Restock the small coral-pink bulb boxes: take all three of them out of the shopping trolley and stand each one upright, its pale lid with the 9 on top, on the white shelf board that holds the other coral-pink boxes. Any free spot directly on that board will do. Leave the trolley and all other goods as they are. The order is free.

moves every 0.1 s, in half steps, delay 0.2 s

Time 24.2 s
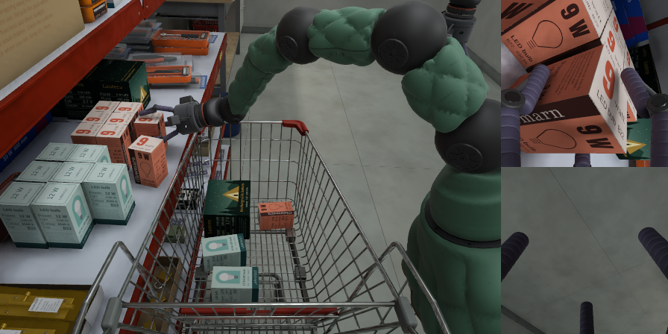C537 R629595486500600500400500505102e678498422 L433634473404526505474404501073e527554421

hold
hold
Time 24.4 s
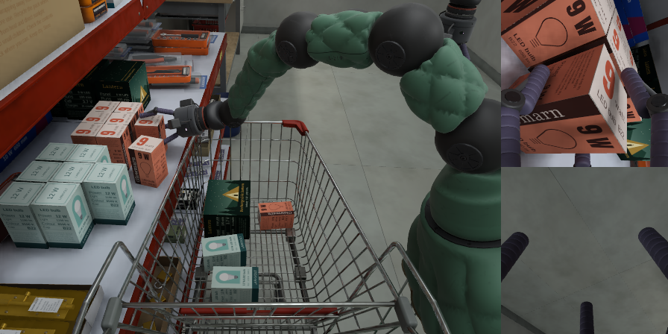C537 R629595486500600500400500505102e678498422 L433635473403526505474403501073e527554421

L503500497500500500523
hold
hold
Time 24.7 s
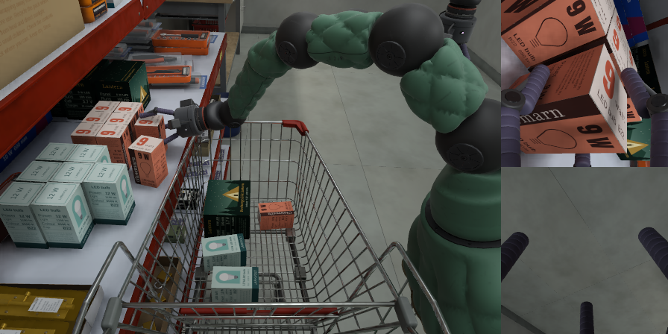C537 R629595486500600500400500505102e678498422 L433635473403525505475403501073e527554421

hold
hold
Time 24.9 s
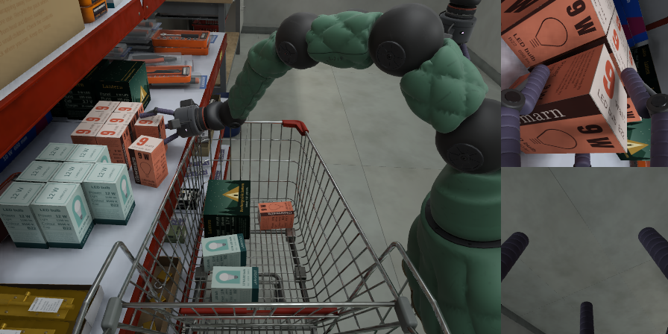C537 R629595486500600500400500505102e678498422 L433635472403526505474403501081e527554421

hold
L505490497
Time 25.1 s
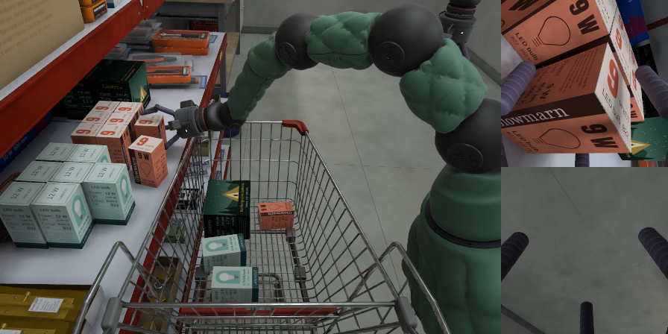C537 R629595486500600500400500505102e678498422 L433635472403526505474403501096e526554421

L528472495
L555448495
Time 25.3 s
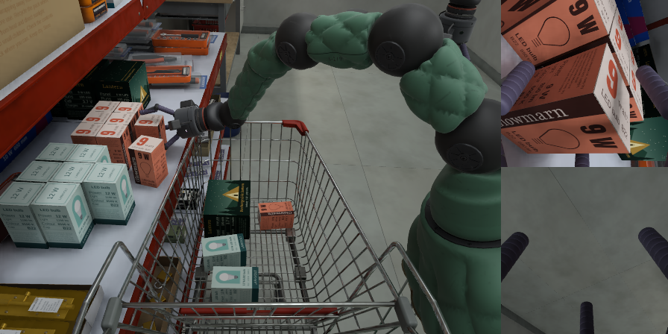C537 R629595486500600500400500505102e678498422 L433635472403526505474403501096e527554421

L576426495
L583422493
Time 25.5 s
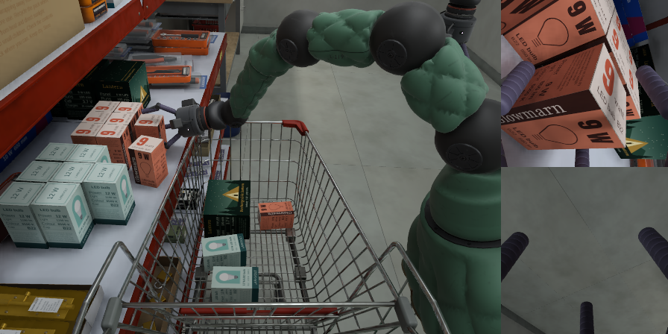C537 R629595486500600500400500505102e678498422 L437632472403526505474403501096e528550420

L561444495
L531470495
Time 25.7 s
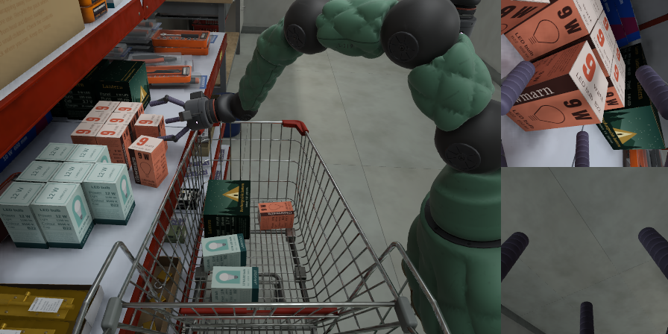C537 R629595486500600500400500505102e678498422 L444625472403526506474403501096e532543419

L508492497
hold
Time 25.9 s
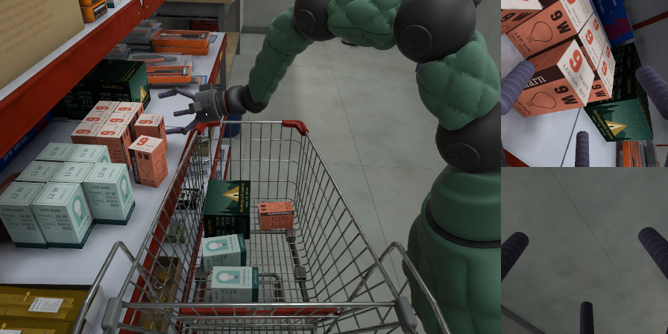C537 R629595486500600500400500505102e678498422 L448622472403526505474403501096e534539418

hold
hold
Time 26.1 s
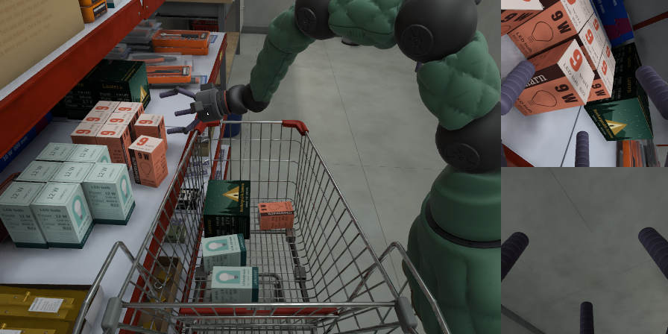C537 R629595486500600500400500505102e677498422 L448622472404526505474403501096e534539418

hold
L503494497
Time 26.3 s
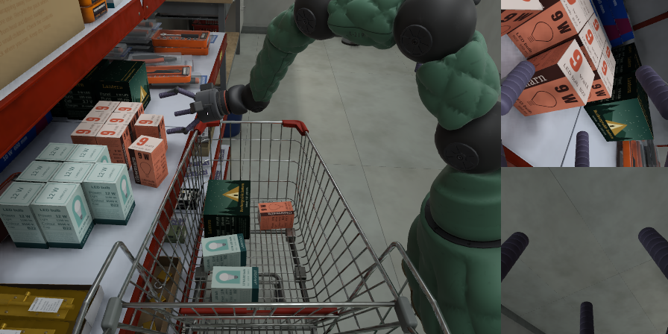C537 R629595486500600500400500505102e677498422 L448622472403526505474403501096e534539418

L503494497
hold
L504494498
hold
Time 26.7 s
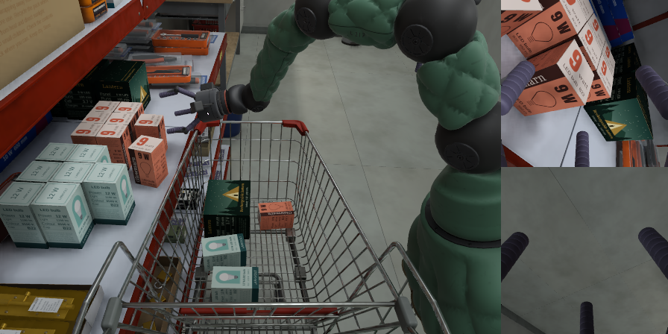C537 R629595486500600500400500505102e678498422 L448622472403526505474403501096e534539418

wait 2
L542488494499494489506
L584482492499490477500
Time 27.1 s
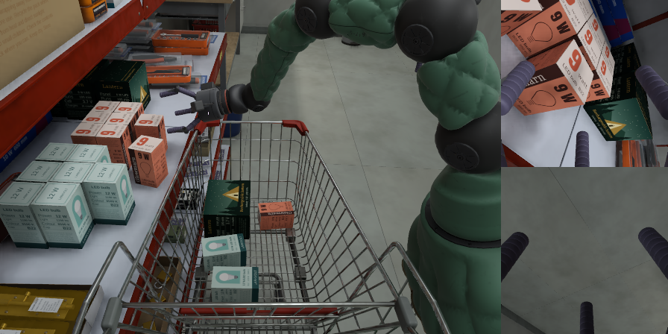C537 R629595486500600500400500505102e678498422 L448622472403526505474403501096e534539418

L626492493498484466500
L641514491497480458500
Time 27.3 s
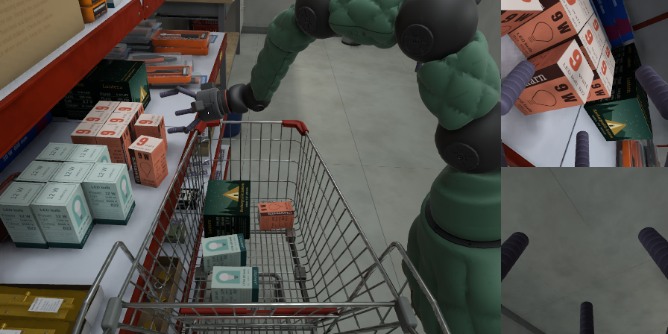C537 R629595486500600500400500505102e678498422 L450622471404527504473404501096e535538418

L644542494500476452500
L638560494501474448500
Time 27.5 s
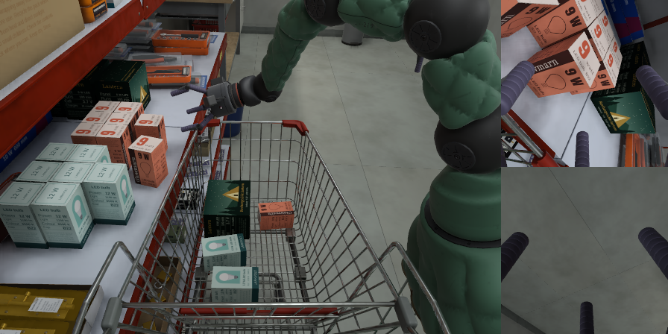C537 R629595486500600500400500505102e678498422 L463620471408539499461408499101e541529418

L629576496504472445500
L620586497505470443500
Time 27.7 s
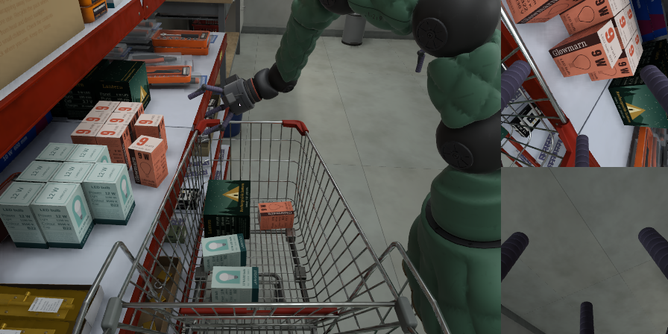C537 R629595486500600500400500505102e677498422 L475624470415552492448414496102e544527419

L610596499509470444500
L602602502512470444500
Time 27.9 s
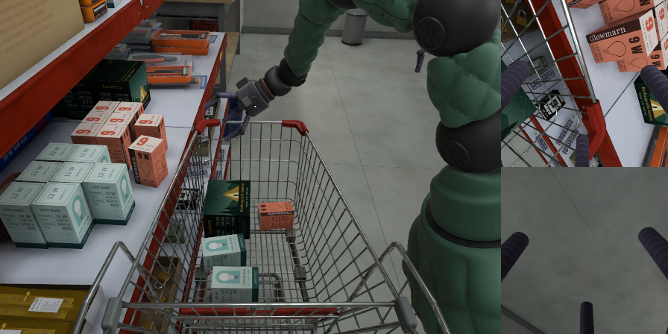C537 R629595486500600500400500505102e677498422 L486632470425565486436424490102e545527421

L594610502515472444500
L585614503516472445500
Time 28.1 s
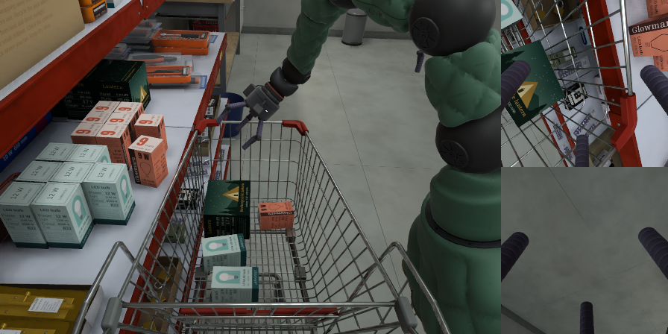C537 R629595486500600500400500505102e677498422 L496640470439577482425436482102e545529424

L579622501519472445500
L572624500521472446500
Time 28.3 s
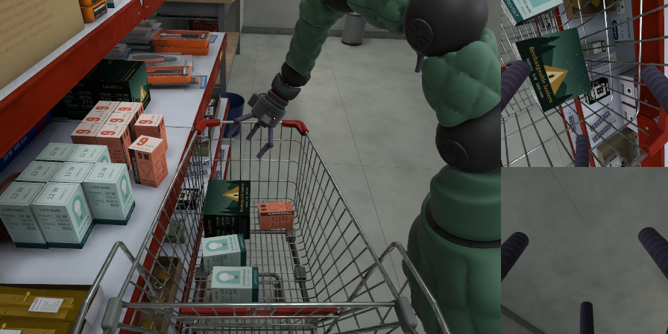C537 R629595486500600500400500505102e677498422 L502648471450584481419446475102e544530425

L566628497522472450500
L559630496524474455500
